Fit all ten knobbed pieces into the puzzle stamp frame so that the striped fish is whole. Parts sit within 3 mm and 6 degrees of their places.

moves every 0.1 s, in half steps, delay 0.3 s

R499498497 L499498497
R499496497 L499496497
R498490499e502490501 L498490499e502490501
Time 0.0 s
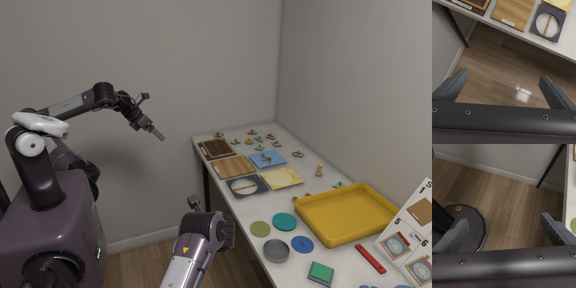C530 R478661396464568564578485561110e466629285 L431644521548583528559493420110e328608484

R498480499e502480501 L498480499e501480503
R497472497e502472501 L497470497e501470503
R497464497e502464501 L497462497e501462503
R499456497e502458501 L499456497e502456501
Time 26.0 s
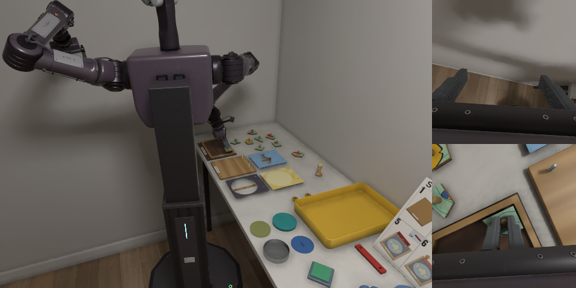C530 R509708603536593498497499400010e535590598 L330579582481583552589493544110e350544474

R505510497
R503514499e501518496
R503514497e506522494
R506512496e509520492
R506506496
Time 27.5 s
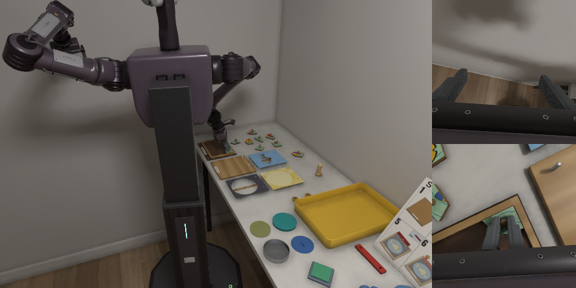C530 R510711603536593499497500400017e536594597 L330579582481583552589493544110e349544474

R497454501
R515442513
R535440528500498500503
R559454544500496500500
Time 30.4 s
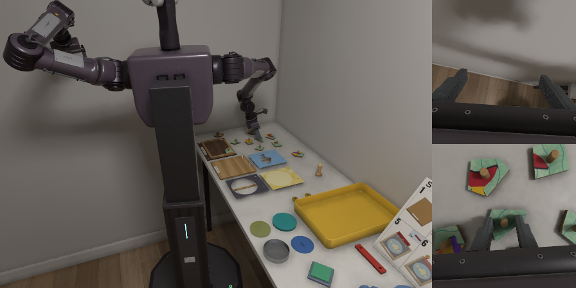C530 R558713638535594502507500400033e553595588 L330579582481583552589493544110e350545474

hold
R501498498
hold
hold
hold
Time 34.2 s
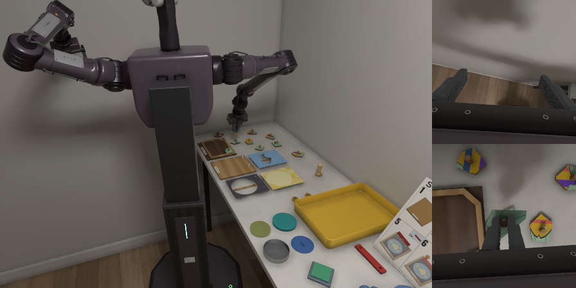C530 R519696632488593533593499537010e573584571 L330579582481583552589493544110e349545474

R470504488499462502500
R470506488500464500500
R472508489500464500500
R472510489500464500500
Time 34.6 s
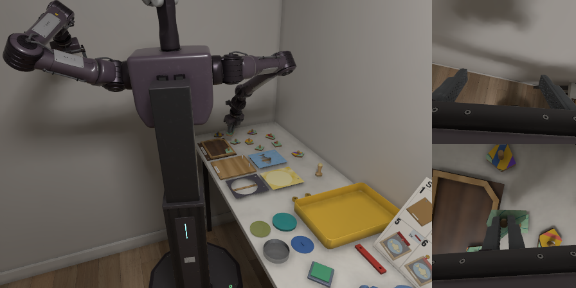C530 R512697630478593528579500562010e572585572 L330579582481583552589493544110e349545474

R474512489500464500500
R476516490500464500500e485516514
R478520489500464500500
R484520491500468500500
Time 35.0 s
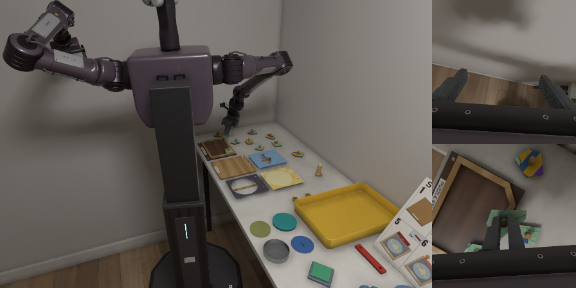C530 R505699628472594521559500581010e569585575 L330579582481583552589493544110e349545474

R489518494502472501500
R495520496500480500500
R497522497500488500500
R499514497
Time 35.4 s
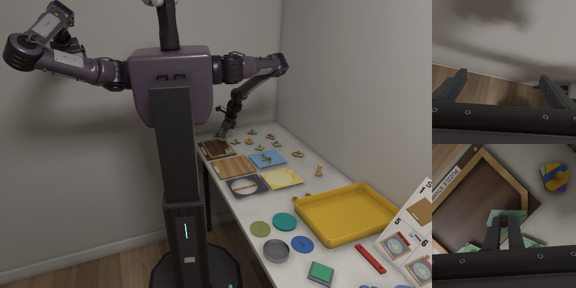C530 R501704627467594513536500593010e566588579 L330579582481583552589493544110e349545474

hold
L501498496
hold
hold
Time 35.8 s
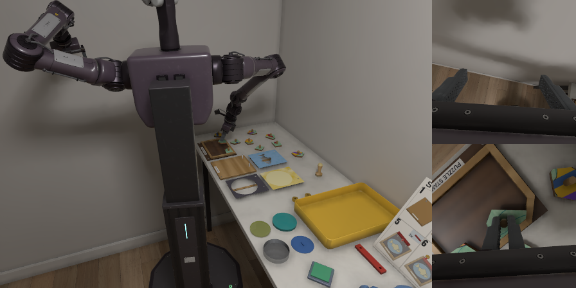C530 R500708626466594510528500596010e563590581 L330579582481583552589493544110e349545474

R503500499500498500500
R503504497
R503510497
R501514498
R502514501
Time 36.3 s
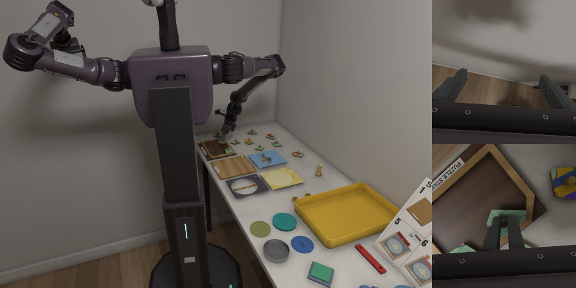C530 R500708626466594510527500596010e563590581 L330579582481583552589493544110e349545474

R504510501
R503506499
hold
hold
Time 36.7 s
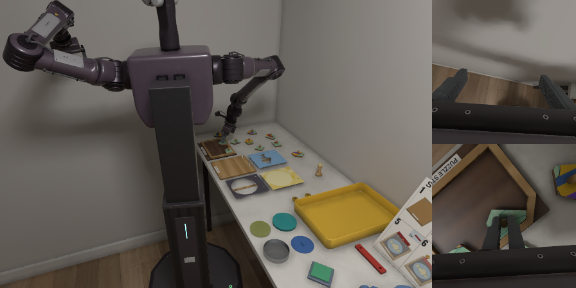C530 R501711627466594510527500596010e562592582 L330579582481583552589493544110e349545474

R503498499500500500512
hold
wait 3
R501500498
R501496498
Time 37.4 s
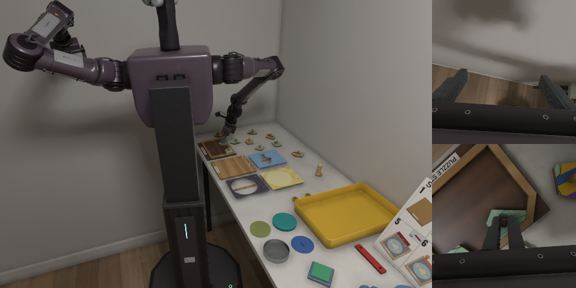C530 R501711627466594510527500596011e562592582 L330579582481583552589493544110e349545474

R503476497
R510454495500502500500
R526442492500514500500
R543442484501528498503
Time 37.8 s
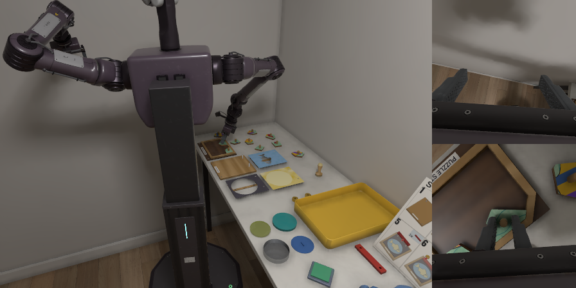C530 R501711626466594510527500596022e562592582 L330579582481583552589493544110e349545474

R562456476499534497500
R579474471498536499504
R588488468498538499500
R588496468498538499503
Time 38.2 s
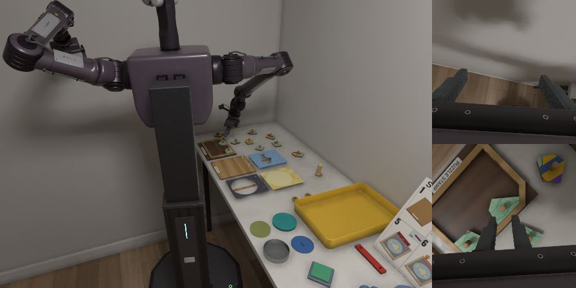C530 R508699624469594515541499591022e570586575 L330579582481583552589493544110e349545474

R588500468499538497500
R589502466499538497500
R589502466498538499500
R588502468498536499504
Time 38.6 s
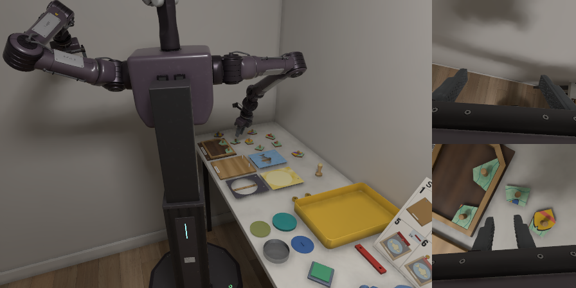C530 R529696617476594523568500573029e582583555 L331579582481583552589493544110e349545474

R581508471499534497500
R568516478499530497500
R548526488498522499500
R528532497498514499500
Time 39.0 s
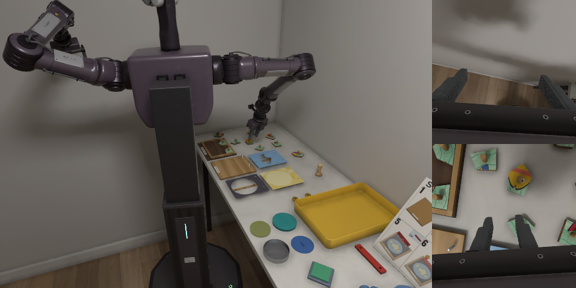C530 R546697610483595527584500554033e586582543 L331579582481583553589493544110e349544474

R513520500
hold
R499498497
hold
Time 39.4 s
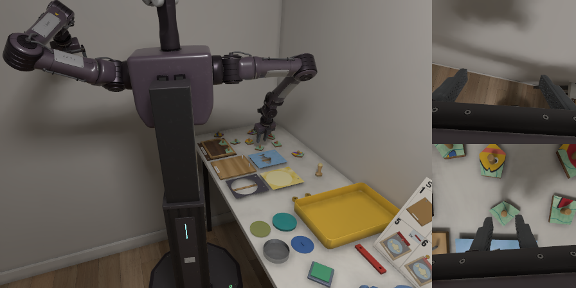C530 R556703608487595527591500541033e586582541 L331579582481583552589493544110e349544474

hold
hold
R498500499
hold
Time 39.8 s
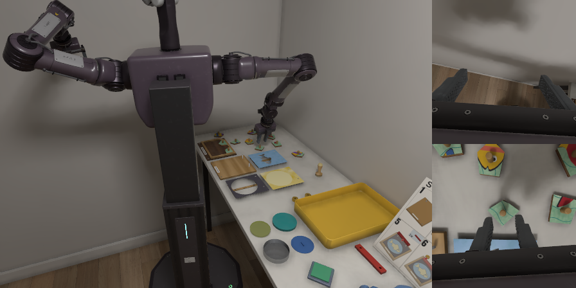C530 R556703608488595528591500541033e586582541 L331579582481583553589493544110e349544474

R498498499
hold
R499498497
hold
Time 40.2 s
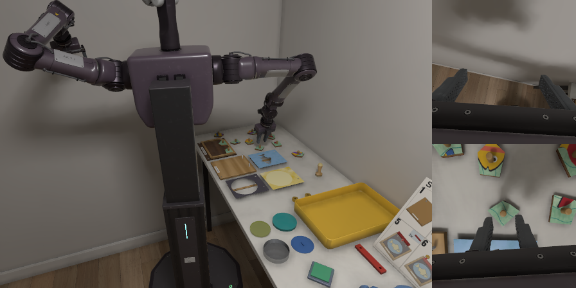C530 R556703608488595527591500541033e586582541 L331579582481583552589493544110e349544474

R497512501502502501500
R494536506
R493546508
R495538509
R496522505
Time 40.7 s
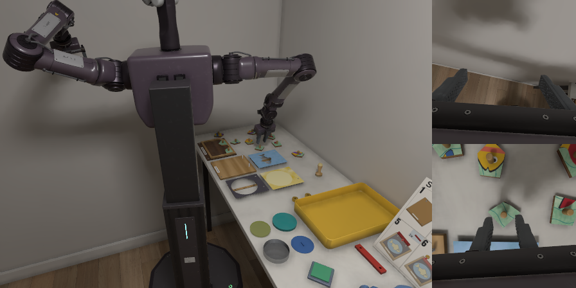C530 R555705609487595528591500540033e586583542 L331579582481583553589493544110e349544474

R498508499
hold
hold
R501498498500500500467
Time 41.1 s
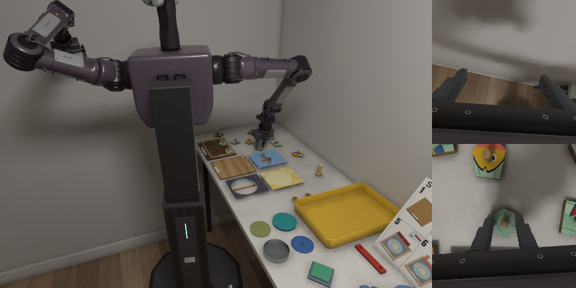C530 R554713611487595528591500540033e583586550 L331579582481583552589493544110e349544474

hold
hold
hold
hold
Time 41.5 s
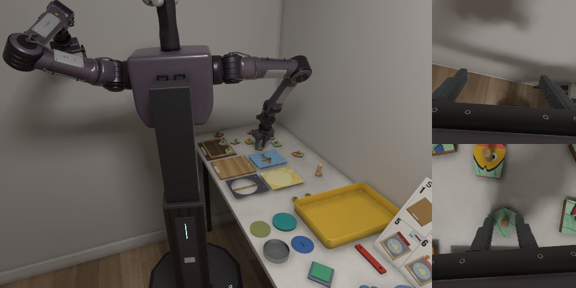C530 R554713610487595528591500540033e583586550 L331579582481583552589493544110e349544474

hold
hold
hold
R492466498500508500500
R481434494500516500500
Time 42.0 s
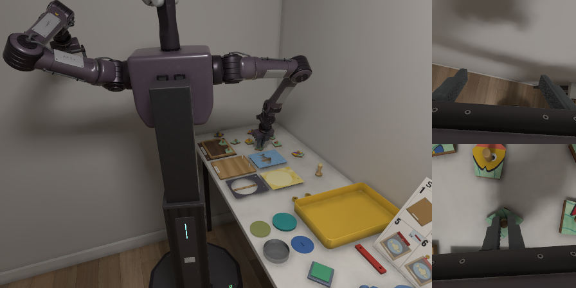C530 R554713610487595528591500540010e583586550 L331579582481583552589493544110e349544474

R456428488500522500500
R428438481500528500500
R408460479500530500500
R399482476500530500500
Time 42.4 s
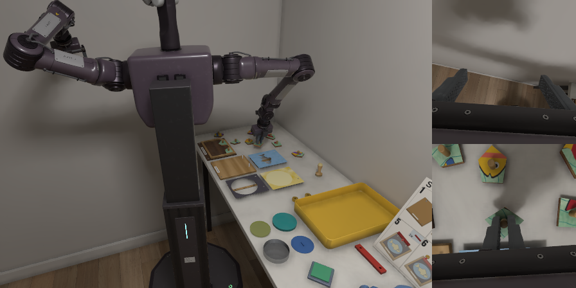C530 R549702609490595529595500530010e585583543 L331579582481583552589493544110e349544474

R395496474500530500500
R396500477500530500500e466526586
R395500473500530500500e453530598
R397500473500530500500e435540603
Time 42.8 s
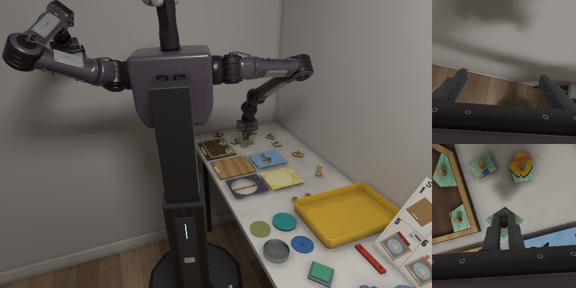C530 R531696605497595531599500510010e584584547 L330579582481583552589493544110e349544474

R398506471500530500500e416552603
R401512474500530500500e405562593
R418526480500528500500e403562572
R437538482500524500500
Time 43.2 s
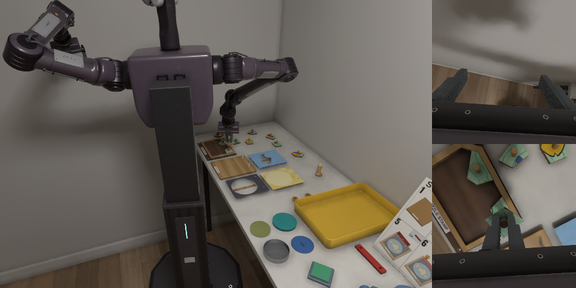C530 R507697600504595531599500488010e574591568 L330579582481583552589493544110e349544474

R462542488499516502500
R483538493499510502500
R499522496
R503506497
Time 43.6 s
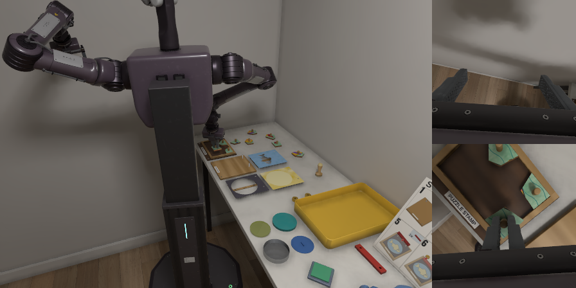C530 R490703596510595530595500470010e554604584 L330580582481583552589493544110e349544474

R503500499
hold
hold
R503502499
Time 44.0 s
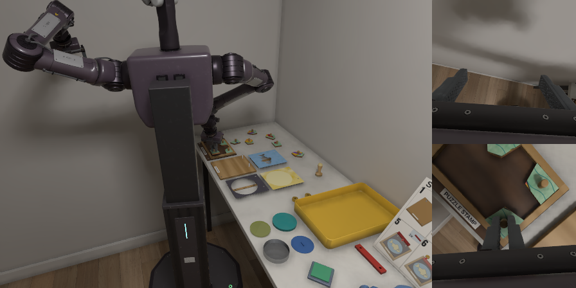C530 R489708596510595529594500467010e551608584 L330579582481583553589493544110e349545474

R503506497
R503510497
R501514496
R499514496
